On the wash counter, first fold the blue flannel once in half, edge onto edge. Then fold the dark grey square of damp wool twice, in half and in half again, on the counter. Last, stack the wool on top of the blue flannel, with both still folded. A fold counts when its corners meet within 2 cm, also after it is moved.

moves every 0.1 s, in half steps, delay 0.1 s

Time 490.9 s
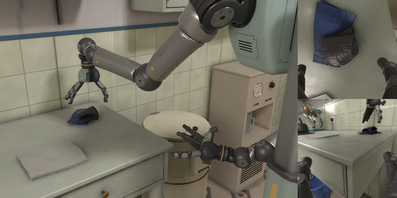C520 R528636493403488522523496597126t500424644i523602630m500574647r477603629e659596488 L436615558500600500600500504126t500565645i523397628m500397629r477415642e501573497

L516498497500534500500
L516498497499532498500
L516498497499534498500
L514498498500534500500
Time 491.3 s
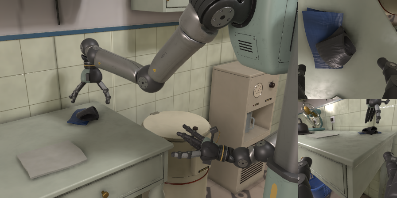C520 R528636493403488522523496597126t500424644i523602630m500574647r477603629e659596488 L439616557500600499598500478126t500565645i523397628m500397629r477415642e503574498

L514498498502532499500
L516498497502532499500
L516498497500534500500
L515498495500534500500
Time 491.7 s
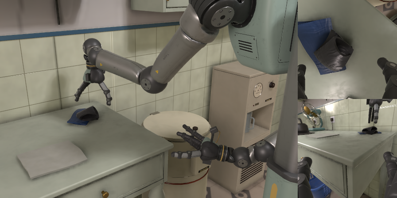C520 R528636493403488522523496597126t500424644i523602630m500574647r477603629e659596488 L442616557500600500589500455126t500565645i523397628m500397629r477415642e505575498

L515498495500534500500
L514500498500532500500
L514500498500534500500
L516498497500534500500
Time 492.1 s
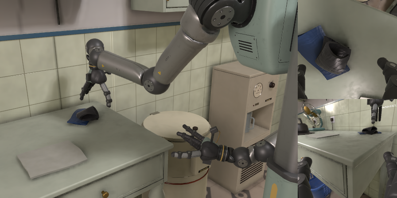C520 R528636493403488522523496597126t500424644i523602630m500574647r477603629e659596488 L444616557500600500577500436126t500565645i523397628m500397629r477415642e507576499

L516498497500532500500e508496512
L513498497500530500500e508496512
L509498498500518500500
hold
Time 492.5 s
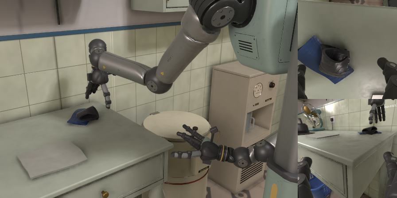C520 R528636493403488522523496597126t500424644i523602630m500574647r477603629e659596488 L447616556500600500559500419126t500565645i523397628m500397629r477415642e510576501

hold
L494492508501486502500
L483488517504472505500
L477488520504466507500
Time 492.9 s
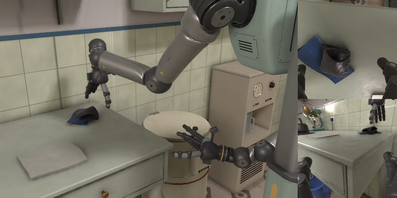C520 R528636493403488522523496597126t500424644i523602630m500574647r477603629e659596488 L445615558498600501567502426126t500565645i523397628m500397629r477415642e508575500

L479490516504466507500
L481490514504466507500
L482492513505466509500
L482492510505466509500
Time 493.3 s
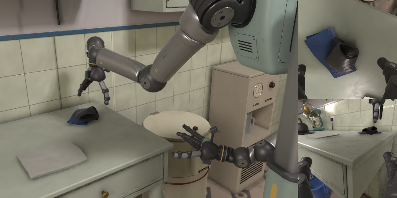C520 R528636493403488522523496597126t500424644i523602630m500574647r477603629e659596488 L440614562493600502583507445126t500565645i523397628m500397629r477415642e503574499

L484494506505466506500
L487494506505466506500
L487494503504466507500
L487494500505466509500
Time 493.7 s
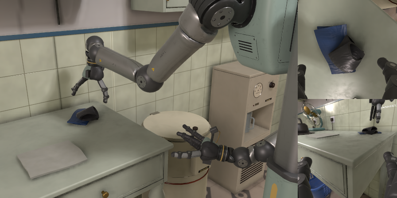C520 R528636493403488522523496597126t500424644i523602630m500574647r477603629e659596488 L436613563488599503593512466126t500565645i523397628m500397629r477415642e501574497

L489496499505466509500
L490498495502468509500
L491498492499468511500
L493500492499468511500
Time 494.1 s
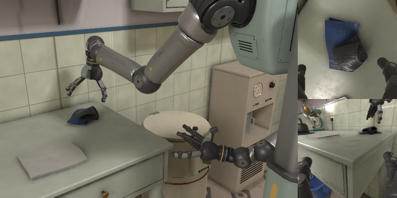C520 R528636493403488522523496597126t500424644i523602630m500574647r477603629e659596488 L433613563480598500598520494126t500565645i523397628m500397629r477415642e499574494

L493500492500468513500
L494498490499468514500
L494500487498468513500
L495502485499468511500
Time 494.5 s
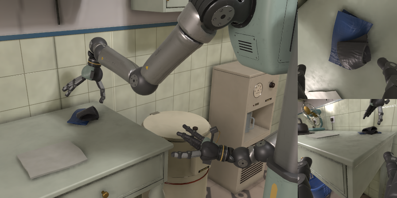C520 R528636493403488522523496597126t500424644i523602630m500574647r477603629e659596488 L431613561472596494594529517126t500565645i523397628m500397629r477415642e496574490

L497502487499470511500
L498500491499482508500
hold
L503496497
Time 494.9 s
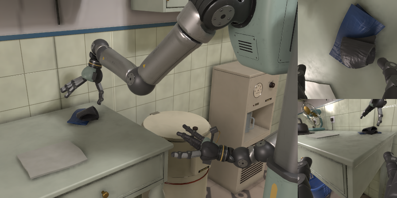C520 R528636493403488522523496597126t500424644i523602630m500574647r477603629e659596488 L430614559468594489589534531126t500565645i523397628m500397629r477415642e494573489

hold
hold
L502502499
L499506498
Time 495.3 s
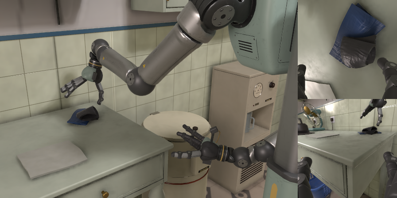C520 R528636493403488522523496597126t500424644i523602630m500574647r477603629e659596488 L430614559468594489589534531126t500565645i523397628m500397629r477415642e494574489

L499508498
L500508497
L500508497
L499508496
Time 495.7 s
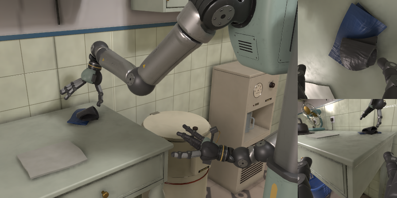C520 R528636493403488522523496597126t500424644i523602630m500574647r477603629e659596488 L429617559468594489589534530126t500565645i523397628m500397629r477415642e494574488

L497508497
L500508497
L500508497
L500508497
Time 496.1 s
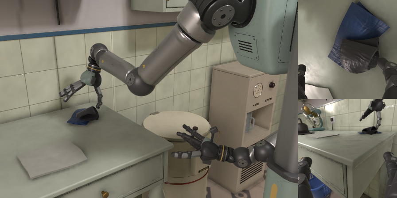C520 R528636493403488522523496597126t500424644i523602630m500574647r477603629e659596488 L428619558468594489589534530126t500565645i523397628m500397629r477415642e494574488

hold
hold
hold
L500498497
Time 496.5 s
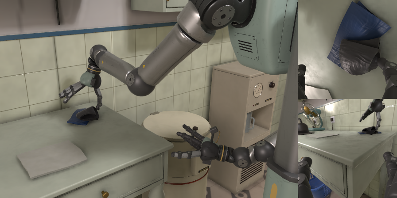C520 R528636493403488522523496597126t500424644i523602630m500574647r477603629e659596488 L428620558468594489589534530126t500565645i523397628m500397629r477415642e494574488

L497500497
hold
L502500499
L502500499
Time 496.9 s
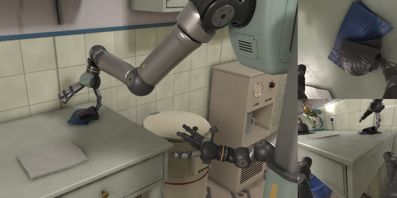C520 R528636493403488522523496597126t500424644i523602630m500574647r477603629e659596488 L427620558468594489589534530126t500565645i523397628m500397629r477415642e494574488

L502502499
hold
L504502499
L504502499
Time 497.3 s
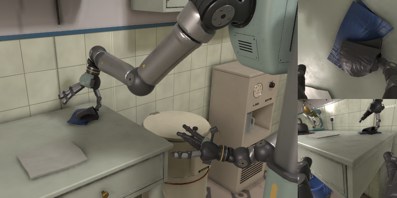C520 R528636493403488522523496597126t500424644i523602630m500574647r477603629e659596488 L427621558468594489589534530126t500565645i523397628m500397629r477415642e494574488

L503502497
L502502499
L502504499
hold
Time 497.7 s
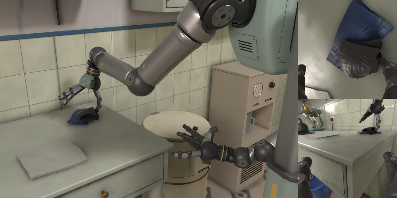C520 R528636493403488522523496597126t500424644i523602630m500574647r477603629e659596488 L427622558468594489589534530126t500565645i523397628m500397629r477415642e494574488

hold
hold
L504498499
L503502497
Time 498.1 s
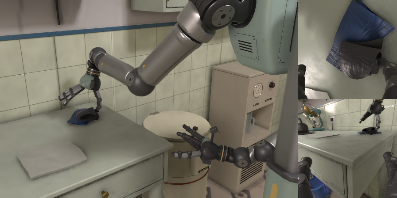C520 R528636493403488522523496597126t500424644i523602630m500574647r477603629e659596488 L427623558468594489589534530126t500565645i523397628m500397629r477415642e494574488

L502502499
L502502499
hold
hold
